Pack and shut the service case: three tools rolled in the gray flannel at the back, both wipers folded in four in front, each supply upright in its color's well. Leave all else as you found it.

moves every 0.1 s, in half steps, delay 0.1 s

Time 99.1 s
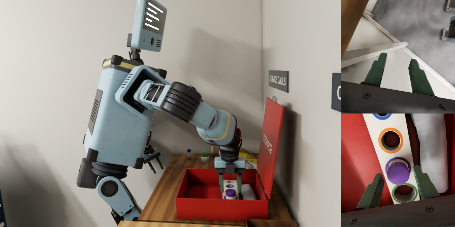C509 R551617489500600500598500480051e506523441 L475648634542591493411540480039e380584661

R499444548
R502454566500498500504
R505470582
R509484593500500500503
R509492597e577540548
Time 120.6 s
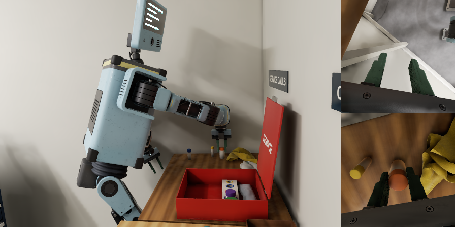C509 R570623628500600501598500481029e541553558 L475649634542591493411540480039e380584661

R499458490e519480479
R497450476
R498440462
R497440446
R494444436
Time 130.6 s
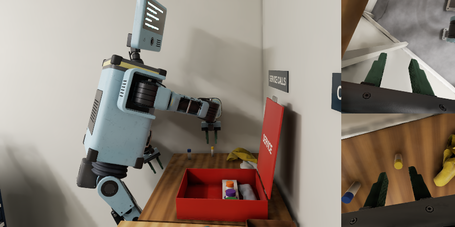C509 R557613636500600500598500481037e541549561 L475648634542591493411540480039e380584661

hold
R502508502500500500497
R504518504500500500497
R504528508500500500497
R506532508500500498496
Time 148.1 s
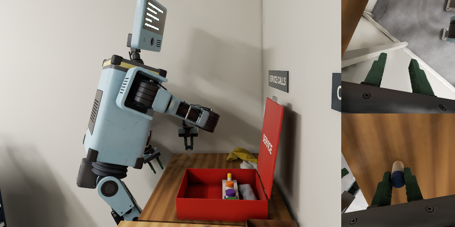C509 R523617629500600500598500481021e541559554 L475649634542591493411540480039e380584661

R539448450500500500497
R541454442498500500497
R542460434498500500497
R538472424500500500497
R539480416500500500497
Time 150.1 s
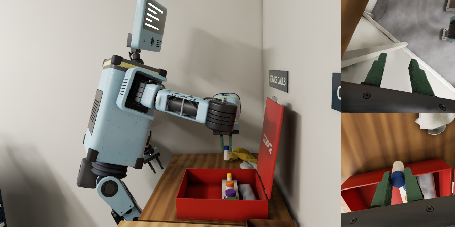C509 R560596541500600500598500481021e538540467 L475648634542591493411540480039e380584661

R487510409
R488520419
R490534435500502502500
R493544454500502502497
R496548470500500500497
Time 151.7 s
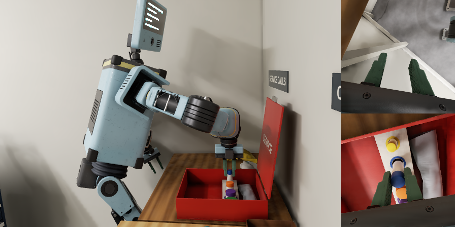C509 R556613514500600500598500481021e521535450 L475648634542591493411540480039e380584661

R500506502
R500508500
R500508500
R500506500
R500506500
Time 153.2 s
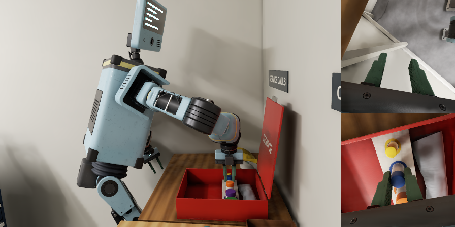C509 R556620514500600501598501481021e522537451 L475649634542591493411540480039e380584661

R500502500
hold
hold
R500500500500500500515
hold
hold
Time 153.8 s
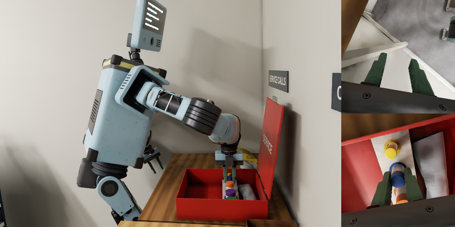C509 R556621514500600501598500481028e522537451 L475648634542591493411540480039e380584661

hold
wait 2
R500494500 L502492498
R500484500 L504484494
R500472500498500500500 L507470488
R500462500 L509460484498500500500
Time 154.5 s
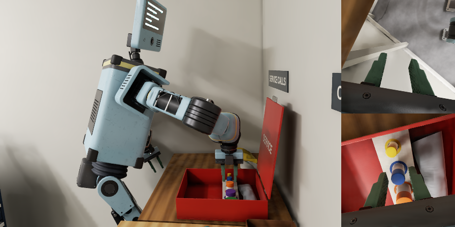C509 R556619514500600500598501481036e522536451 L476646633542591493411540480039e380585661

R500456500 L513452483
R500456500500500498500 L515450481
R502462506498500496500 L523452479498496500500
R501470514498500496500 L535456478494492502500
R503476526498500494500 L549460477492488500500
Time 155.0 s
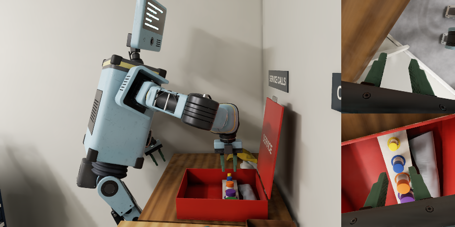C509 R556608515502600499598498481036e521533450 L480633628542590492411539477039e383588658

R504482534498500492500 L559464475492484500500
R502486536498500492500 L566466474490482499500
R502488534498500492500 L568466472490480499500e574544434
R504490534499500490500 L574470470490480499500
R502494534499500490500 L580474468488478499500
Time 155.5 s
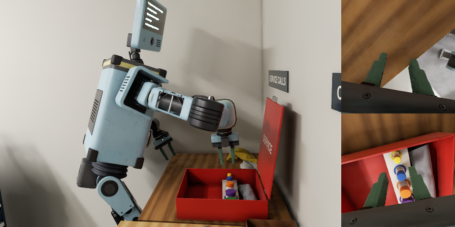C509 R557603524509600498598491481036e526536454 L497624621544589491416537460039e400600644

R502498530499500490500 L588478469486478499500
R502502530499500490500e523508521 L592482467486478499497
R502504528498500492500 L594482467486476499500e600510467
R502502528498500492500 L592482467484476501500e601504488
R502502528499500490500 L594482467484476499500e597496485
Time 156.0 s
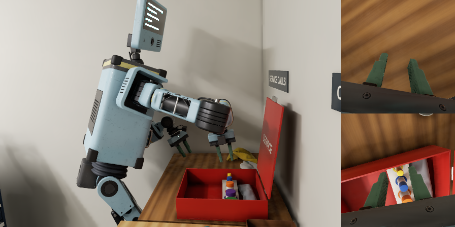C509 R558603532518598496596482481036e532539459 L521618612546588489427531439036e425606630

R502504530499500490500 L594484467484476499497e593490489
R502502528498500492500 L594482467486478499500e594486499
R502502528498500492500 L592482467486478499500e592480503
R502504528499500490500 L592482467484476501500e590476503
R502502528499500490500 L594482467484476501497e588470505
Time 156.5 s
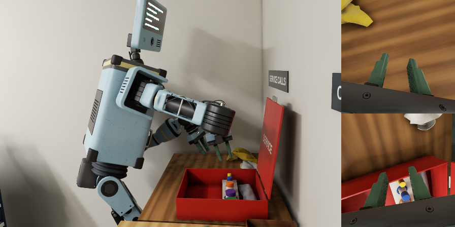C509 R559604540526596495594473481036e537543466 L546613603548587487442520421033e451603629

R501502526498500492500 L590484469484478499500e584466509
R503500526498500492500 L584484473486480499500e572466500
R501502520498500494500 L563488479490484499500e554472499
R501502512498500496500 L539492486494490500500e536480508
R500500504 L518496495e517490511
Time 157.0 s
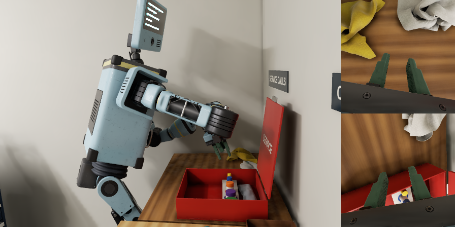C509 R559604547533594493592466482036e541547474 L567609596550585486458510410030e472594629

R500500502
hold
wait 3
R500500502 L500500502
R502500506 L500500506498498500500 B499499498
R501500512500498500500 L499500514 B499498495
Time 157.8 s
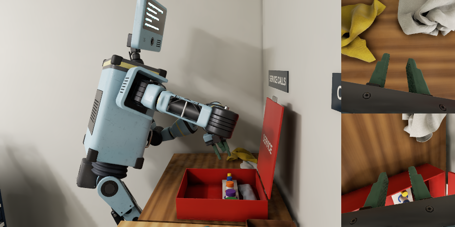C509 R559605547533594493592466482036e541547475 L569609596551585486458510410030e475593630

R503500518500496500500 L497500518500498500500 B498497493
R505500524500496500500 L499500524500496500500 B498496491
R504500528500496500500 L498500530500496500500 B497495489
R506500532500494498500 L498500536500494500500 B497494487
R508500538500494498500 L496500542500494500500 B497493486
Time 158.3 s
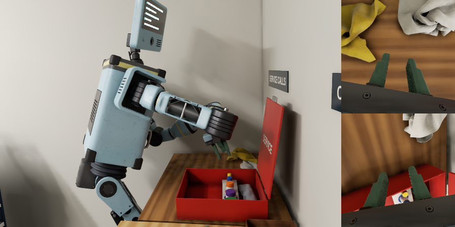C509 R559605547533594493592466482036e541549475 L569609596551585485458509409030e475594630

R508498544500494500500 L495500546500494500500 B496492484
R509498549500492500500 L497500550500492500500 B496492482
R509500553500492500500 L495500554502492500500 B495491480
R509502555500492500500 L495500558502492500500 B495491479
R509500557502490500500 L495500562500490500500 B495490478
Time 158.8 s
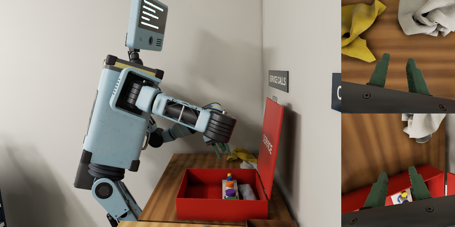C509 R559604548534594492592465482036e539551475 L569609596551585485459509409030e475596629

R509498561502490500500 L494500564500490500500 B495490477
R511500563500490500500 L494500566500490500500 B494489477
R511500563500490500500 L494500566500490500500 B494489477
R511500563500490498500e519498557 L494500566500490500500 B494489476
R510500565500490498500 L494500566500492500500 B494489476
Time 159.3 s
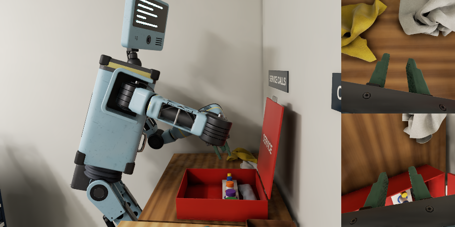C509 R559605547533594493592466483036e535553475 L569609596551585486459509409030e476597628

R510500565500490500500 L494502568500492500500 B494490476
R511500563500492500500 L494500566500490500500 B495490477
R511498561500492500500 L494500564500490500500 B495490477
R509500559500490500500 L495500560500490500500 B495490478
R509500555500490500500 L495500556500492500500 B495490479
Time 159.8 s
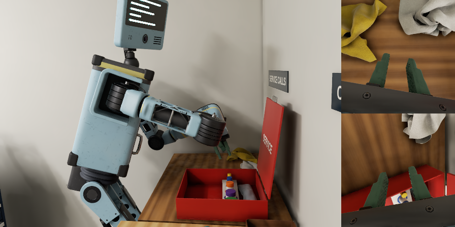C509 R559605548534594493592466482036e530553476 L569609596551585485459509409030e476598627

R507500550500492500500 L495500554500492500500 B495491481
R507500546500494500500 L495500550500492500500 B495492482
R508500544500494498500 L495500546502494500500 B496493483
R506498540500494498500 L498500542500494500500 B497493485
R506500534502494500500 L498500536500494500500 B497494487
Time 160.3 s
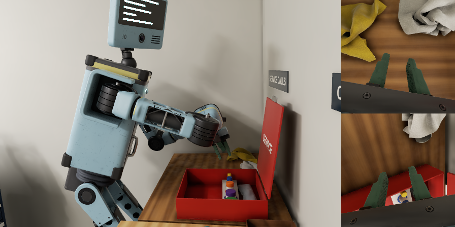C509 R559605547534594493592466482036e525553476 L568609596551585486459509409030e476599626

R506500528502496500500e507492522 L498500530500496500500 B497495489
R505500522500496500500 L499500524500496500500 B498496491
R503498518 L499500520 B499497494
R501500510500498500500 L499500512 B499498496
R502500504
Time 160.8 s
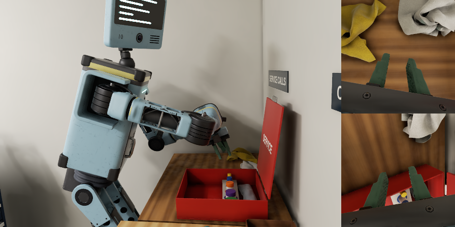C509 R559604547534594493592466482036e522552477 L569609596551585485459509409030e476599626

R500500502 L500500500
hold
hold
hold
hold
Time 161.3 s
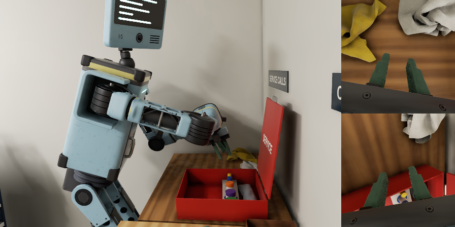C509 R559604547534594493592466482036e522552477 L569609596551585485459509409030e476599626

R496498500 L508500496500498500500
R494496498 L521502491498494502500
R490492495 L539502482496490502500
R484490493 L553504477496486504500
R480488491 L562504473496482504500
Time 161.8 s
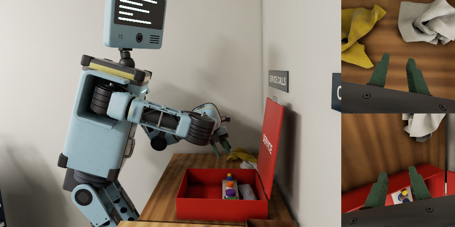C509 R557603547534594493592466482036e522552476 L575609593551585486464507407030e480598623

R480488491 L564504473494482504497
R482486493 L564504471494482504500
R484488493 L562506473496484504500
R488492495 L555512477498488502500
R492496496502502500500 L547520483498492502500
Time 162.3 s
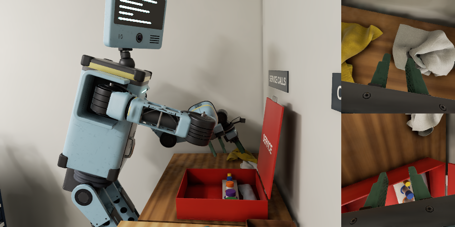C509 R553600545534594493592466482036e521551473 L592611586549587490478501402027e494591612

L543526486498496502500
R498500500 L541528488500500502500
L539530490
R500500500 L537532490500500502500
L537530490
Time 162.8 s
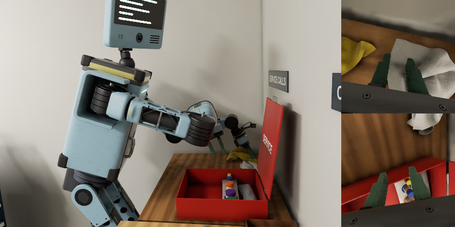C509 R552600544534594494592466481036e521551472 L603618583547588491481500402027e502584607

L535526490500500502500
L524520493
L516514495
hold
hold
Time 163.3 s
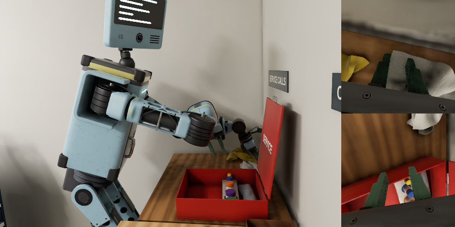C509 R552600544534594494592466481036e521551472 L610624580546588491481500402027e509577604

hold
L504506502
L508512502
L512518503
L514520503
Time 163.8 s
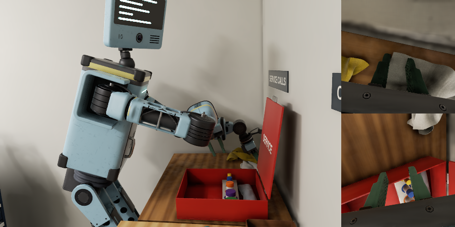C509 R552600544534594494592466481036e521551472 L611626581546588491481500402027e510576603

L508520502
L504518502
L500514500
L500510500
hold
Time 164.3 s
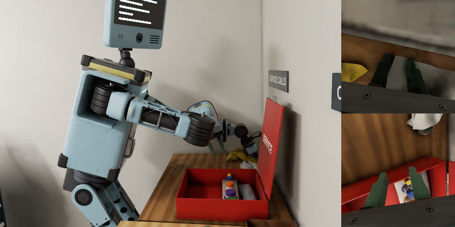C509 R552599544534594494592466481036e521551472 L613630581546588491481500402027e512573602

R500500500
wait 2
L498504498502500500491
L498504496502500500482
L498504496
L498504498500500502495
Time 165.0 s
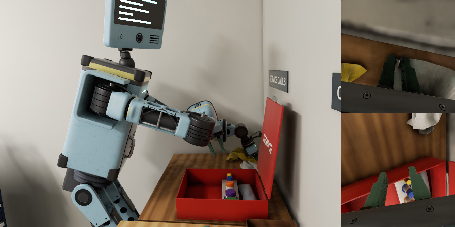C509 R552599544534594494592466481036e521551472 L613630581547588491480500402008e512573602

L498504496
L498506496
hold
hold
hold
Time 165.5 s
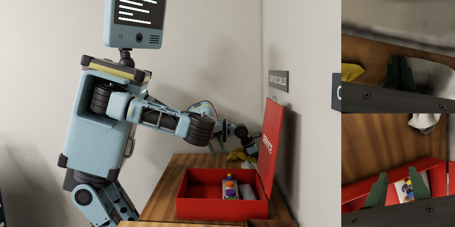C509 R552599544534594494592466481036e521551472 L613630580546588491481500402002e512573602

hold
L498502498
L494490498500500500500
L492474498500500498500
L490444499498500496500
L488418497498500494500
L484408499498500492500
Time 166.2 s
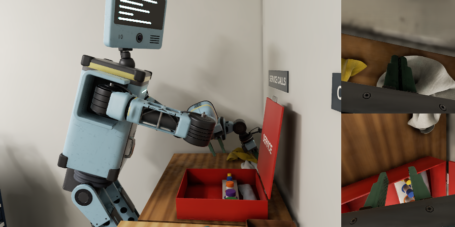C509 R552599544534594494592466481036e521551472 L611621579548587490481500402002e510576603

L480406499499500490500
L474406501497500488500
L466406502497500486500
L462408504497500484500
L460410504497500482500
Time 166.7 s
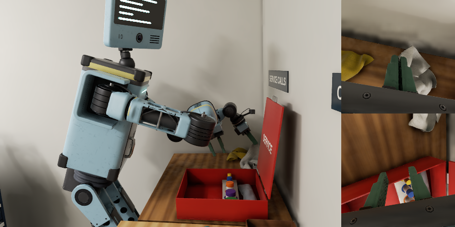C509 R552599544534594494592466481036e521551472 L603596580558581489481500402002e504582606

L460410504497500482500
L460408504495500482500
L458408506495500482500
L458410508497500482500
L458410508497500482500
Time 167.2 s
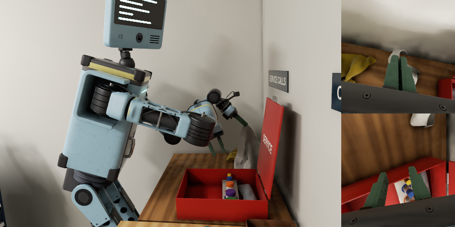C509 R552599544534594494592466481036e521551472 L592571581571569486481500402002e500587608

L458410508497500484500
L458414508497500484500
L462420508497500484500
L470440506497500488500
L482460505498500492500
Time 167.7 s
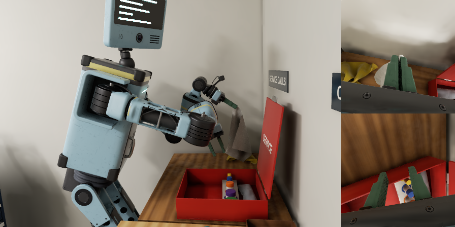C509 R552599544534594494592466481036e521551472 L581549583581557485481500402002e501585609

L492482502498500496500
hold
hold
hold
hold
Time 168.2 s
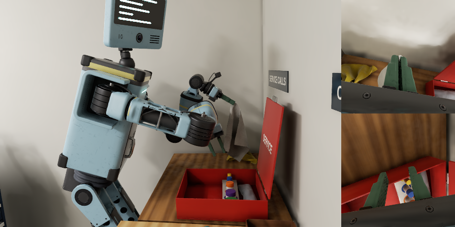C509 R552599544534594494592466481036e521551472 L579545584582555484481500402002e502584609

hold
hold
hold
hold
hold
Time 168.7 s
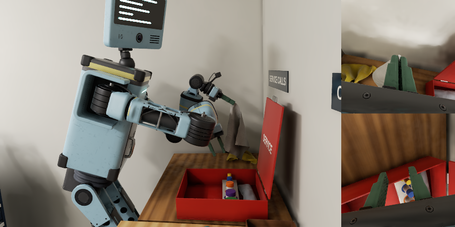C509 R552599544534594494592466481036e521551472 L579545584582555484481500402002e502584609

hold
R500500502502496498500
R500498504506492494505
R502498506513486489500
R501498510517480485505
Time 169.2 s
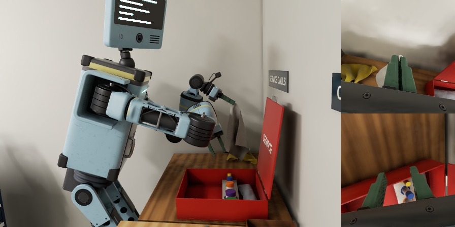C509 R552599545537593498592463484041e521552471 L579545584582555484481500402002e502584609

R501498512519478483500
R501496514519476481504
R501494514521476481500
R499494514521476481505
R499494512521476481500
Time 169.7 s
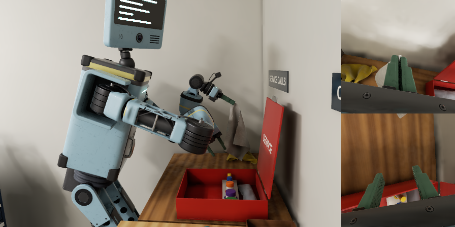C509 R553598548549584523587450495055e517554460 L579545584582555484481500402002e502584609

R499492514521476481504
R499494514521476481500
R497494512521476481504
R497492512521476481500
R497492510519478483500
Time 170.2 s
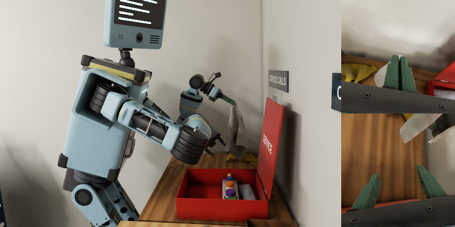C509 R553597552555567550576436503063e511558450 L579545584582555484481500402002e502584609

R498496508515484487500
R498496506510490493500
R500498502504494496500
R500500500502498498503
Re504494500
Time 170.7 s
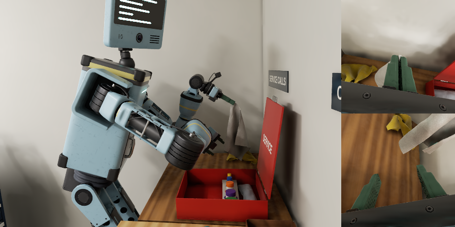C509 R552596553554557562570429505063e507560444 L579545584582555484481500402002e502584609

R500500500
hold
hold
hold
hold
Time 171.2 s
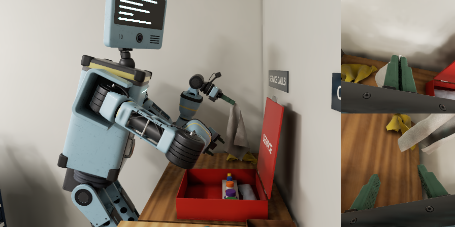C509 R552596553554557562570429504066e508559444 L579545584582555484481500402002e502585609

hold
hold
R500500502502504502500
R500500506506508504497
R499500510512514509500
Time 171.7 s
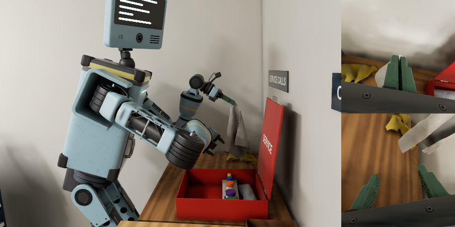C509 R552596553555557561571429502066e507560444 L579545584582555484481500402002e502585609

R501500512515520511500
R501500514515524513500
R499500516517526513500
R499500516519526513500
R499502516519526513500
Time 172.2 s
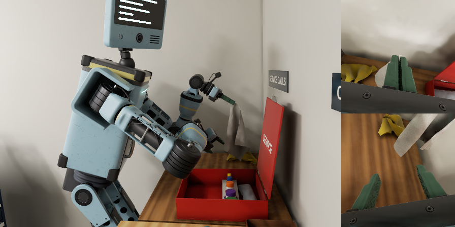C509 R552596557561554558576439478063e505568449 L579545584582555484481500402002e502585609

R501502514517526513497
R499500516517526513500
R499500516519526513500
R499502514519524513500
R499502514517524513500
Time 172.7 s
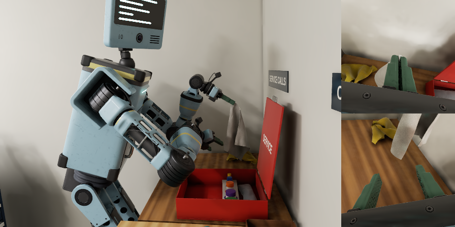C509 R552597561567553551574455450060e500579458 L579545584582555484481500402002e502585609

R499500514517526513500e488524537
R499502514519526513497
R501502514519526513500
R499502516517524515500
R499500516517524513500
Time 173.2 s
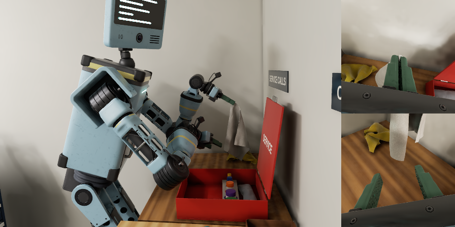C509 R551597565572554544564474427057e495586468 L579545584582555484481500402002e502585609

R499502514517526513500
R499502514519526513500
R497502514517524513500
R497502512515522513500
R499502510512518509500
